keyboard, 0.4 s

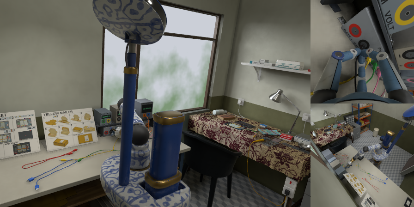R -283 775 1828, -56 36 74, 58 -46 67, 1, tips 0 -12 145, 4 1 143, -9 3 144. Base. Camera 818, 2 26 97, 100 -9 0

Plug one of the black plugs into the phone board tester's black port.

> a2 w2 x1 thumb 0 -2 1 index 2 2 2 middle -2 2 2
